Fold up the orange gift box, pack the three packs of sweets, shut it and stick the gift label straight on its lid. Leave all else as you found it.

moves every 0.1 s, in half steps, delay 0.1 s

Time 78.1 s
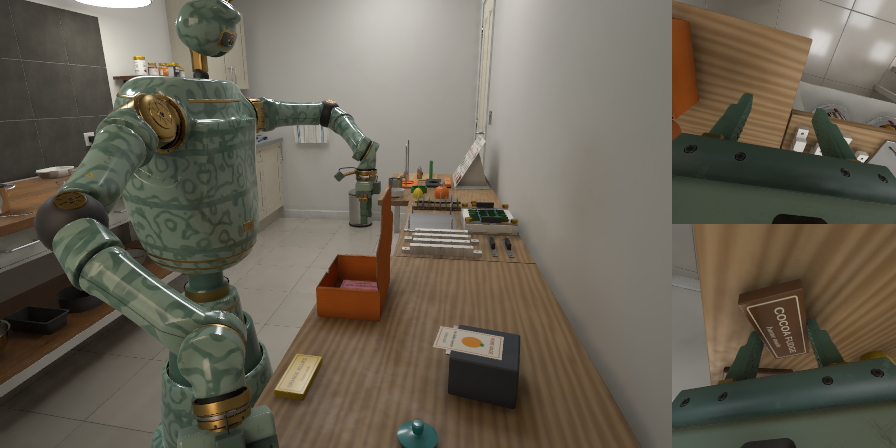C517 R471624342517590460592500538053e405543395 L522595574500600500521500598073e492514634

R500418502
R500412506502498502500
R503414518506496504500
R509428543515492507500
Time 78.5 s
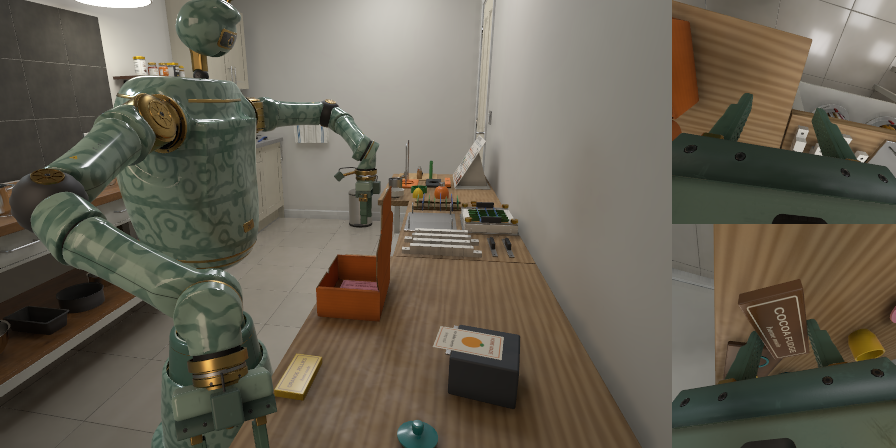C517 R472611342517590460592500539053e401533392 L522595574500600500521500598073e492514634

R517446571521486511500
R523466601529480516500
R525480623536478519500
R528488634532476520500
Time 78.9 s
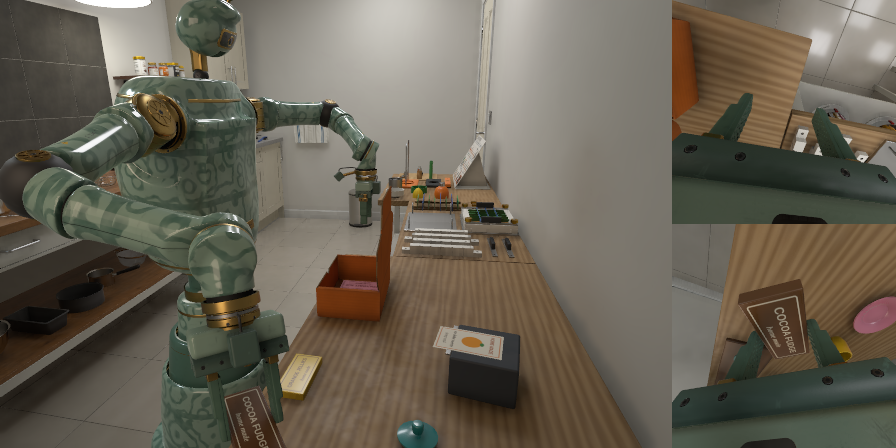C517 R475597357513596475588501547053e400528391 L522595574500600500521500598073e492514634

R528492636525474516500
R528496636519474513500
R526498634515474509500
R526500632509476507500
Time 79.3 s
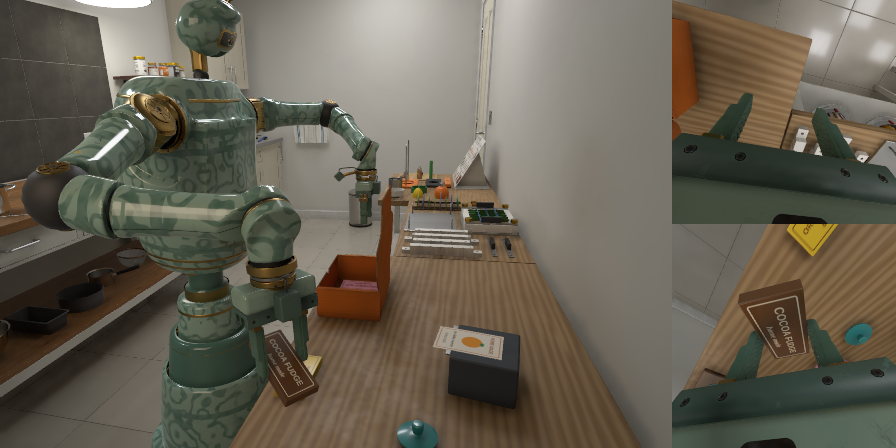C517 R481595385503600495578501563053e407533392 L522595574500600500521500598073e492514634

R528498632506476504500
R528498632504476502500
R526500630502476502500
R525500628500476500500
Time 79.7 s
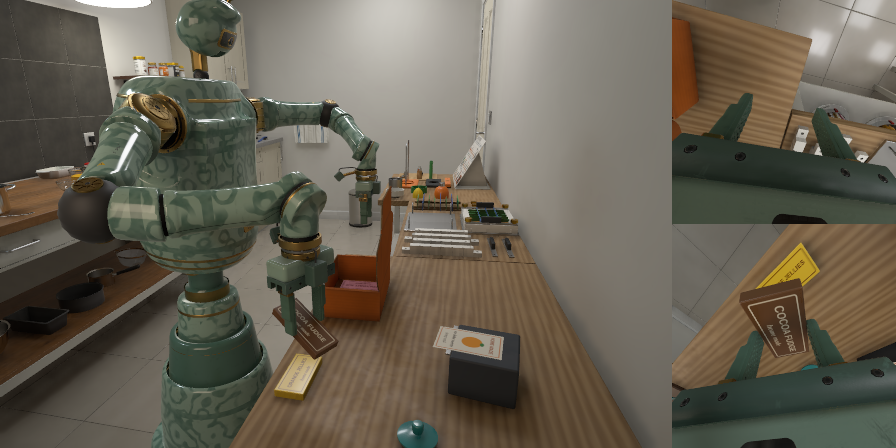C517 R487595413500600499565500576053e417539395 L522595574500600500521500598073e492514634

R525498628500476496497
R525498628500476494500
R525498626497476490500e568536549
R525500626495476486500e566540557
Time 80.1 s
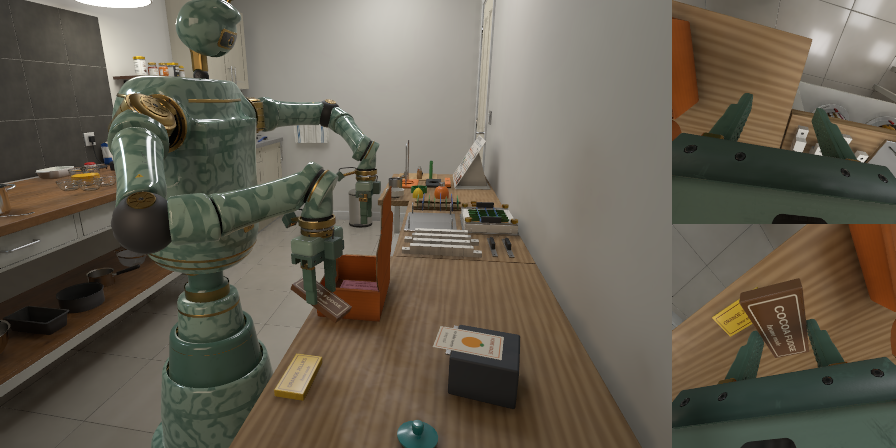C517 R493595441502600498551500586053e431546402 L522595574500600500521500598073e492514634

R525502626493476480500e563538564
R525504626490476473500e553540570
R525506626489478465500e546546577
R525508626489478461500
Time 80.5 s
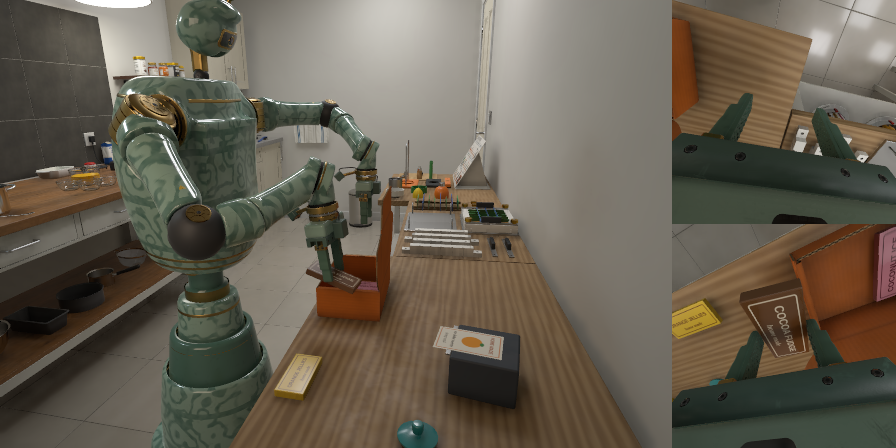C517 R499596468517598494534500594053e445555416 L522595574500600500521500598073e492514634

R523508619491478461500
R514502575494486474500
R502500526
R500500500500498498500
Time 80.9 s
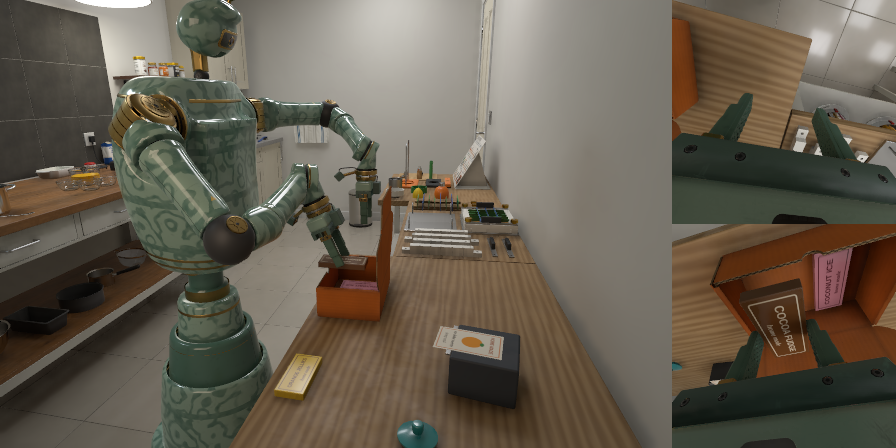C517 R504598491542590491520500598053e451563432 L522595575500600500521500598073e492514634

hold
hold
R514522497
R528544494
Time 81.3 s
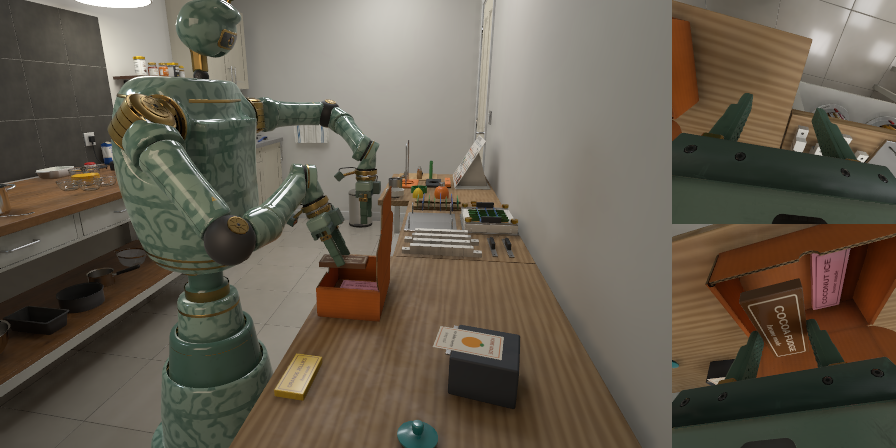C517 R504598491543590491520500598053e451563432 L522595574500600500521500598073e492514634

R526556496
R514560499
R506564500
R502564500
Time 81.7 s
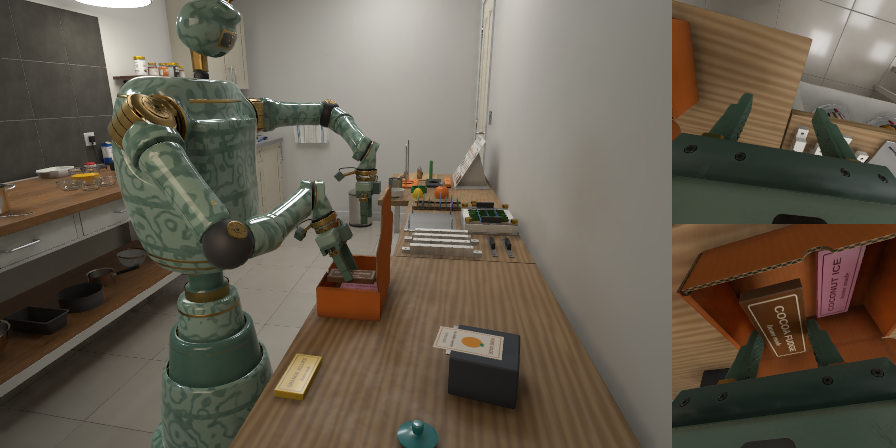C517 R509609491543590491520500598053e449566433 L522595574500600500521500598073e492514634

R500556500
R500544500
R500534500
R498526500
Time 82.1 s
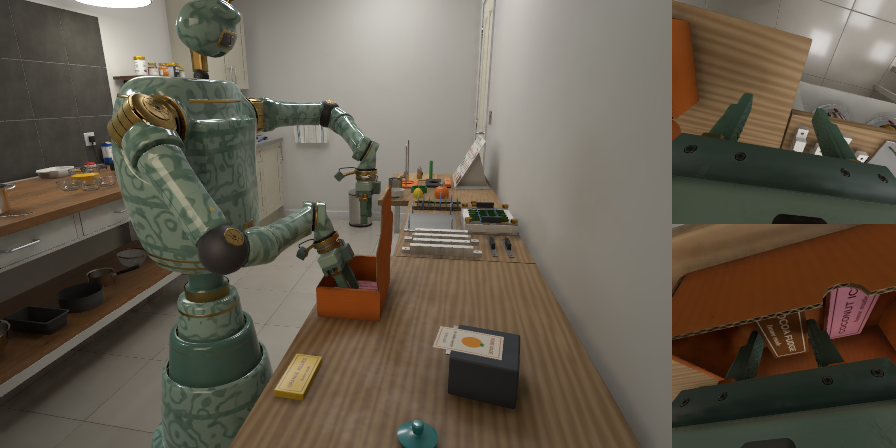C517 R509621490543590491520500598053e447569435 L522595574500600500521500598073e492514634

R498514500e500498500
hold
hold
hold
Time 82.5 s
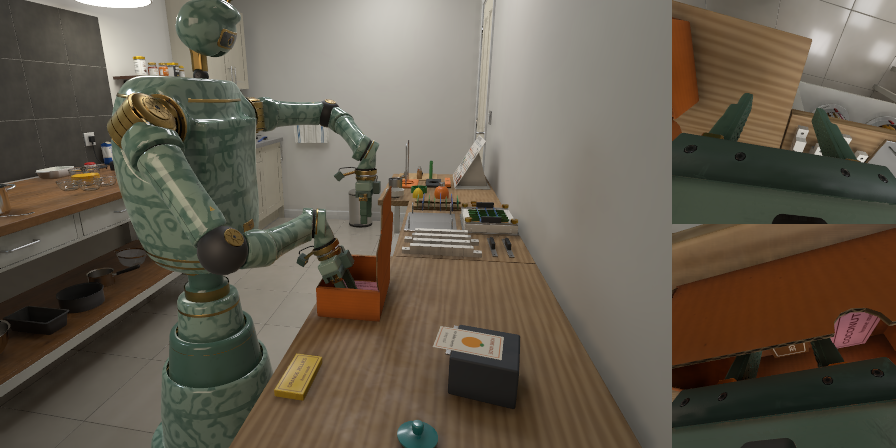C517 R509625491543590491519500598053e446569435 L522595574500600500521500598073e492514634

R500498500
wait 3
R500500500500500500520
hold
hold
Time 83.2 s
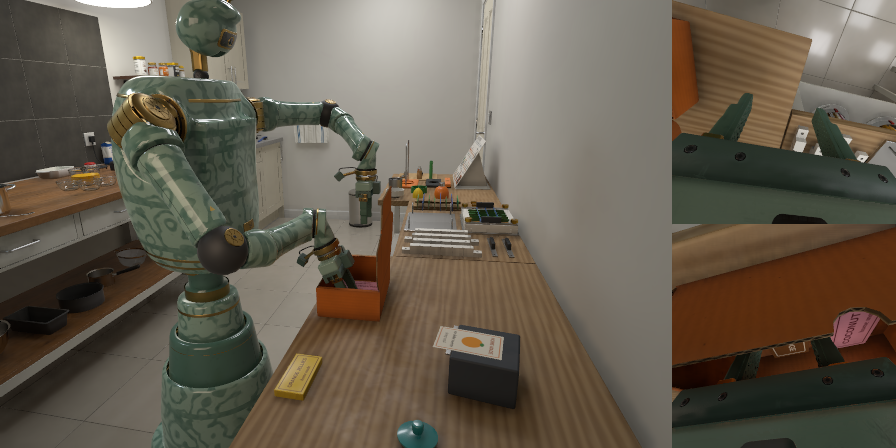C517 R509625491543590491519500598067e446569435 L522595574500600500521500598073e492514634

hold
R498496500
R498478498
R498454498
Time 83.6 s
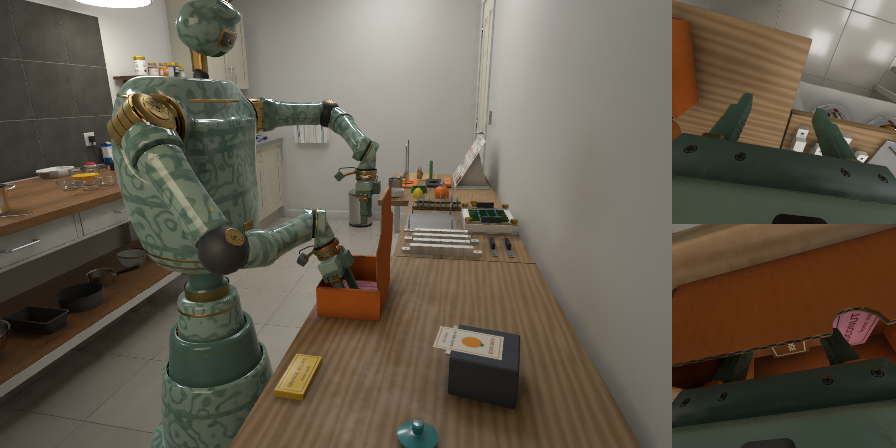C517 R509624491543590491519500598073e446569435 L522595574500600500521500598073e492514634

R496432500
R492418501
R490412497500498504500e519474487
R487416489499492508500
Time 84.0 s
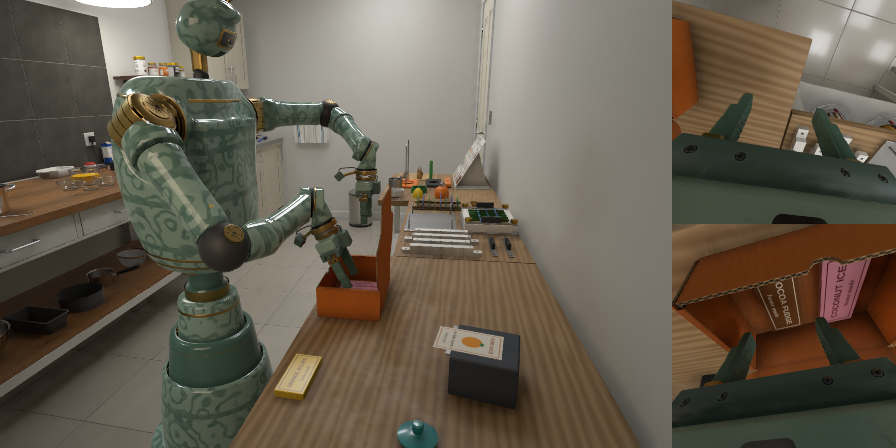C517 R508609490543590492519500598073e448567433 L522595574500600500521500598073e492514634

R484436469499482516500
R480458449498472526500
R479476431497460536500
R476488418497452542500
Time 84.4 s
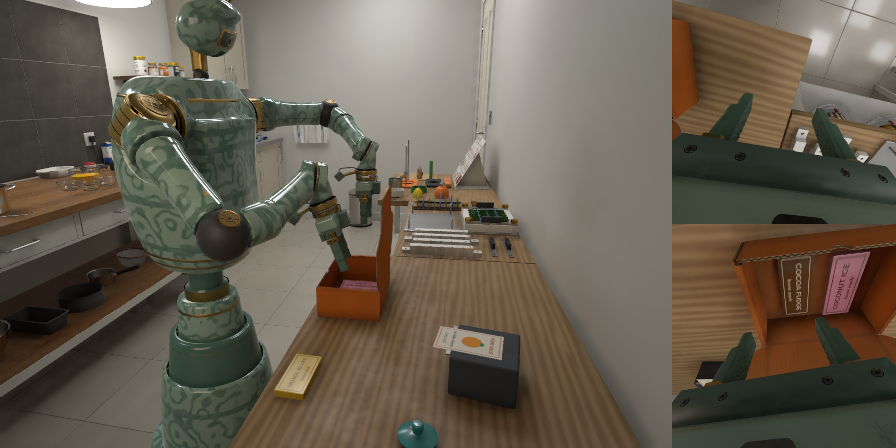C517 R504596483530595496503503600073e450559426 L522595574500600500521500598073e492514634

R473494408497448540500
R471496400496444532500
R468498394498440522500e454482449
R468500388497438512500e438490450
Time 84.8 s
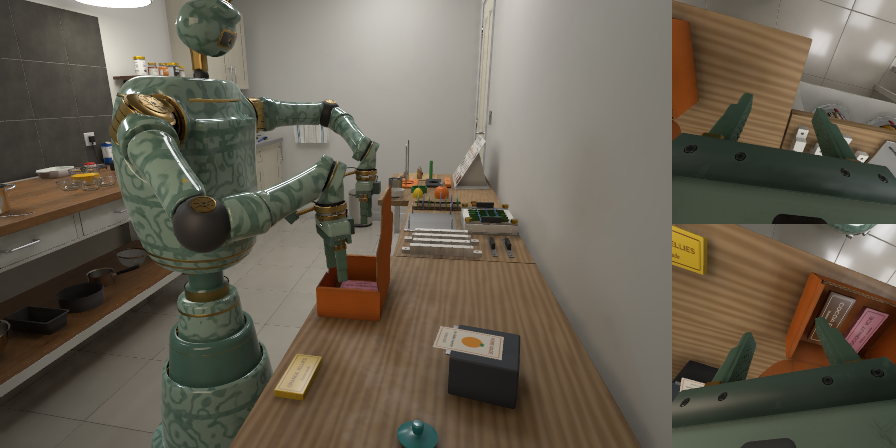C517 R499595462505600500463501593073e446550414 L522595574500600500521500598073e492514634

R468502386500436504500e424492449
R467504384506434498500
R468508388511434491500
R470510390517436487500
